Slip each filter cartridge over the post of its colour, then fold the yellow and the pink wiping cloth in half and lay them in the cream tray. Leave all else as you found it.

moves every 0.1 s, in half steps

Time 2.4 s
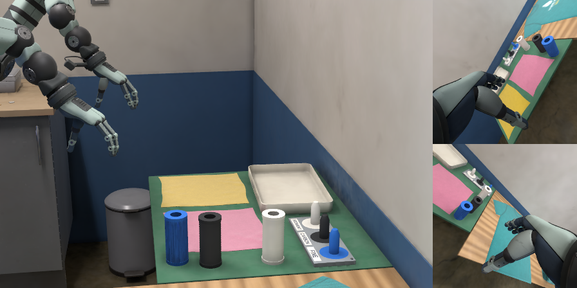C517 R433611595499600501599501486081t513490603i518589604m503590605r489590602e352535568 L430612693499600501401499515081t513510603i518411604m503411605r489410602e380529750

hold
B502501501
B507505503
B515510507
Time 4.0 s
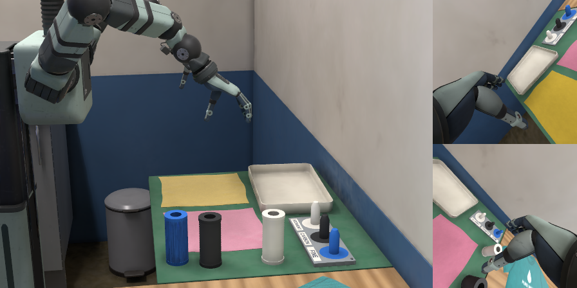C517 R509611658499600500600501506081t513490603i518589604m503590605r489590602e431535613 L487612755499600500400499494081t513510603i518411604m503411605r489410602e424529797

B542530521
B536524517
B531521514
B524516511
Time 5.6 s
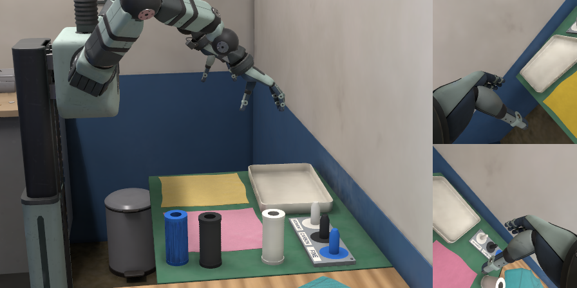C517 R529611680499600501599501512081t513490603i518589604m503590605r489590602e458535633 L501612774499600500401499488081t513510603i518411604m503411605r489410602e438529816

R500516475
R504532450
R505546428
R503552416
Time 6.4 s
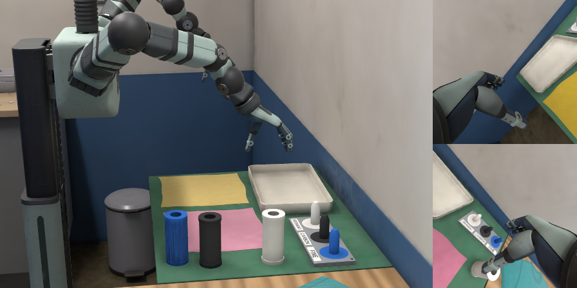C517 R531631649499600501599501512081t513490603i518589604m503590605r489590602e452552615 L501612774499600500401499488081t513510603i518411604m503411605r489410602e438529816

R505556415
R504556413499502498500
R503556416
R502558426
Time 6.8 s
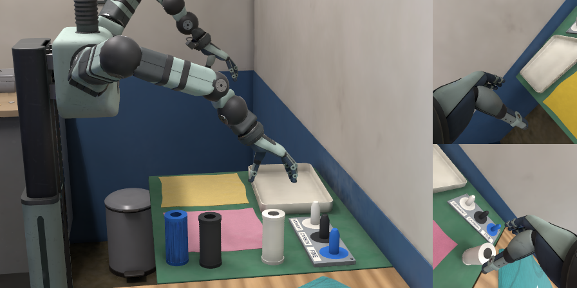C517 R533644630500600501599500512081t513490603i518589604m503590605r489590602e448563608 L501612774499600500401499488081t513510603i518411604m503411605r489410602e438529816

R502558451
R500556479
R500534496
R498508501
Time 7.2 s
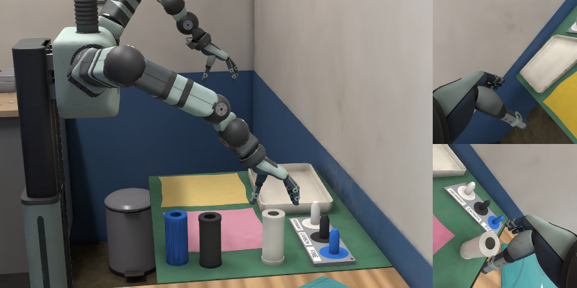C517 R534654625500600501599500512081t513490603i518589604m503590605r489590602e450568607 L501612774499600500401499488081t513510603i518411604m503411605r489410602e438529816

R497496502
hold
hold
hold
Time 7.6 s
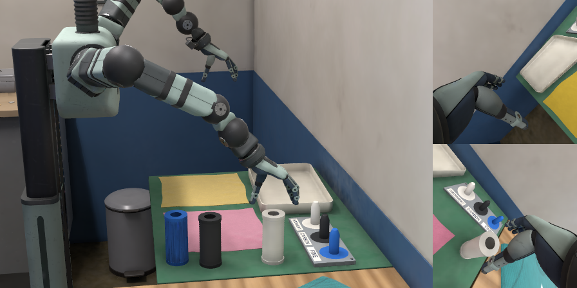C517 R533654625500600501599500512081t513490603i518589604m503590605r489590602e450568607 L501612774499600500401499488081t513510603i518411604m503411605r489410602e438529816

R497496504
hold
hold
hold
R497514502t500503501i500497501m500497500r500497500
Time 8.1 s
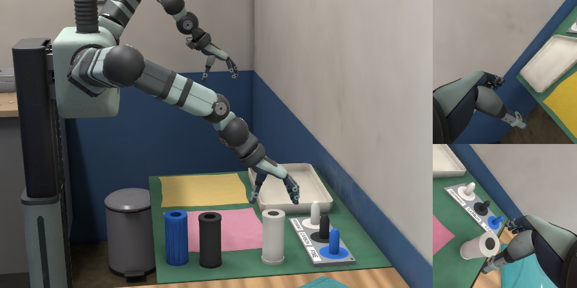C517 R533654625500600501599500512081t513490603i518589604m503590605r489590602e450568607 L501612774499600500401499488081t513510603i518411604m503411605r489410602e438529816

R498534501t500505501i500495501m500495500r500495500
R500544500m500495500r500495500
R500544500t500505500i500495500m500495500r500495500
R499542503t500505500i500495500m500495500r500495500
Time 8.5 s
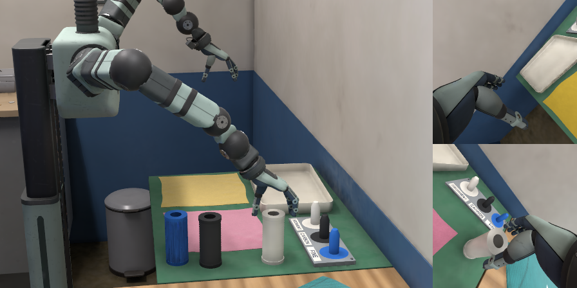C517 R533663625500600501599500512076t513495604i518583605m503584605r490584602e454571608 L501612774499600500401499488081t513510603i518411604m503411605r489410602e438529816

R497538502t500505500i500495500m500495500r500495500
R497522502t500506500i500495500m500495500r500495500
Rt500505500i500495500m500495500r500495500
Rt500506500i500495500m500495500r500495500
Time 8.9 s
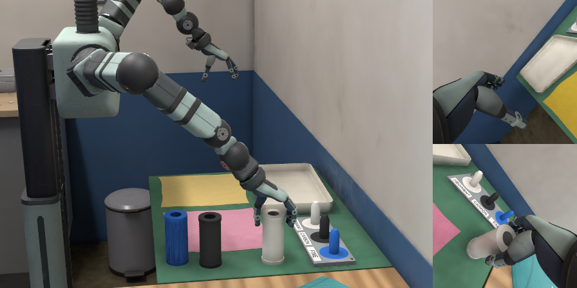C517 R534668625500600501599500512063t513502604i518576605m503578605r490578602e457573610 L501612774499600500401499488081t513510603i518411604m503411605r489410602e438529816

Rt500506500i500495500m500495500r500495500
Rt500505500i500495500m500495500r500495500
Rt500505500i500495500m500495500r500495500
Rt500505500i500499500m500495500r500495500
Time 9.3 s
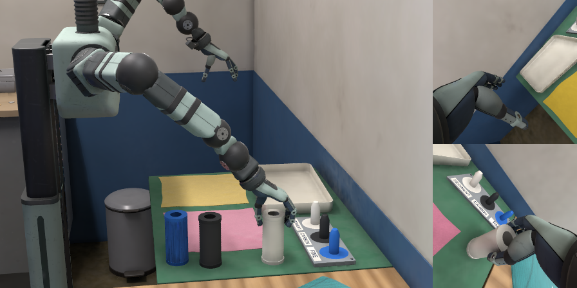C517 R533668625500600501599500511052t513507604i518571605m503572605r490572602e457573610 L501612774499600500401499488081t513510603i518411604m503411605r489410602e438529816

Rt500499500m500495500r500495500
Rt500501500i500499500m500499500r500496500
Rt500508500i500495500m500499500r500497500
Rt501516499i500492500m500498500
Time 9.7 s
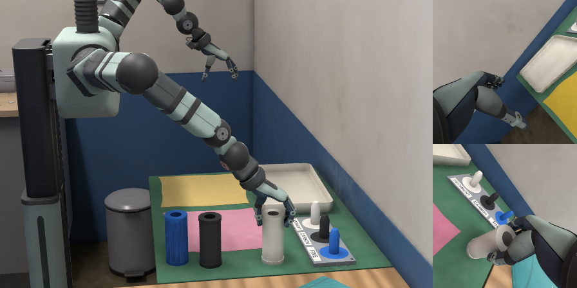C517 R533668625500600501599500511051t513507604i518571605m503570605r490567602e457573610 L501612774499600500401499488081t513510603i518411604m503411605r489410602e438529816

Rt501519498i500490499m500496499
R497494502m500495499
R498468501t501518498i499488499m500493499r500498500
R498438501e474480490
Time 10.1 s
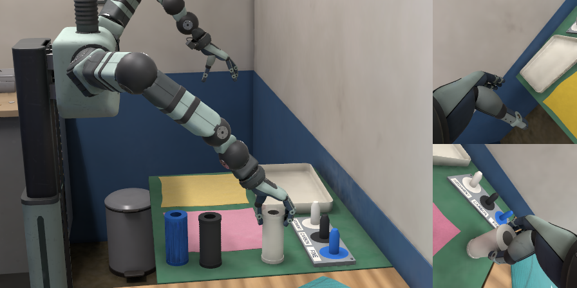C517 R534666625500600501599500511049t513509605i518571605m503570605r490566602e456572609 L501612774499600500401499488081t513510603i518411604m503411605r489410602e438529816

R498414505r500499500e465476487
R501406511i500488499
R517412530
R532428553
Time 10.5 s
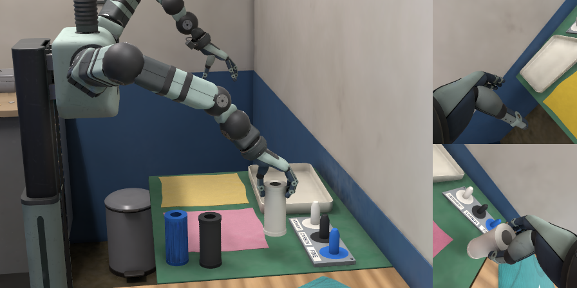C517 R535647628500600501599499512048t513510605i518571605m503569605r490564602e451565608 L500612774499600500401499488081t513510603i518411604m503411605r489410602e438529816

R545458571
R552482581
R553494585
R554496587
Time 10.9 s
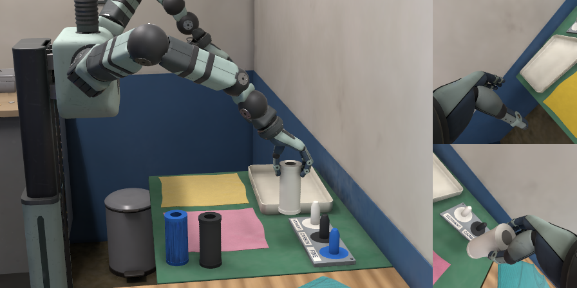C517 R546642644499600500599501511048t513510605i518571605m503569605r490564602e464558620 L501612774499600500401499488081t513510603i518411604m503411605r489410602e438529816

R552496588
R551496586
R553496585
R550498580
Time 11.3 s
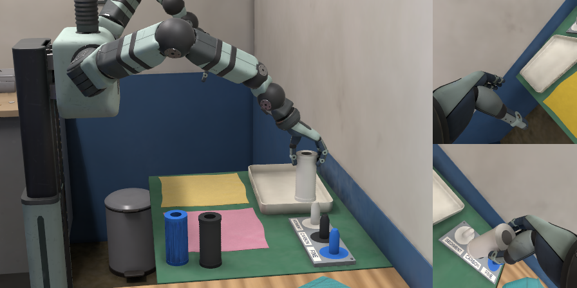C517 R558642662499600500599501511048t513510605i518571605m503569605r490564602e477557636 L501612774499600500401499488081t513510603i518411604m503411605r489410602e438529816

R539508565
R525518544
R512512521
R501502506
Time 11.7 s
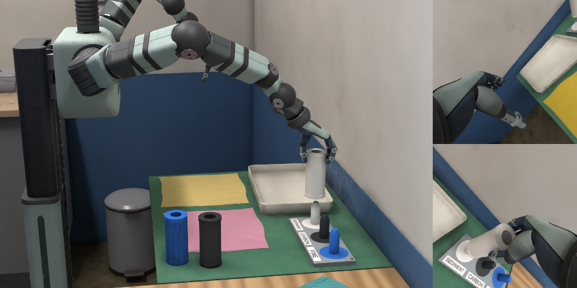C517 R565645673499600500599501511048t513510605i518571605m503569605r490564602e484560645 L501612775499600500401499488081t513510603i518411604m503411605r489410602e438529816

hold
hold
hold
R498498501499500498500
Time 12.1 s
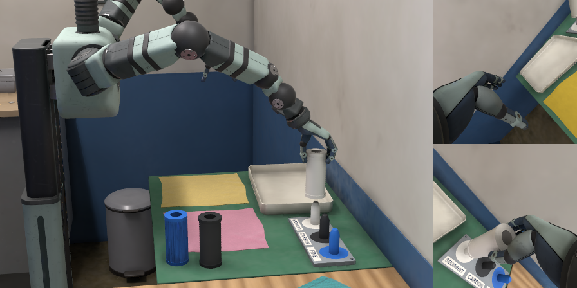C517 R565645673500600500599500511048t513510605i518571605m503569605r490564602e484560645 L501612774499600500401499488081t513510603i518411604m503411605r489410602e438529816

R499504498
R498514497
R497524495
R498532497
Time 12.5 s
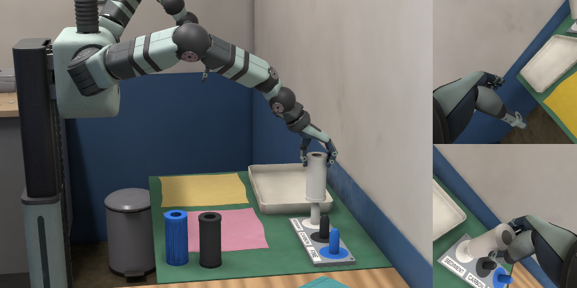C517 R565648672500600500599500511048t513510605i518571605m503569605r490564602e485562645 L501612774499600500401499488081t513510603i518411604m503411605r489410602e438529816

R499538498
R497542499e510534501
R498544501
R498544501
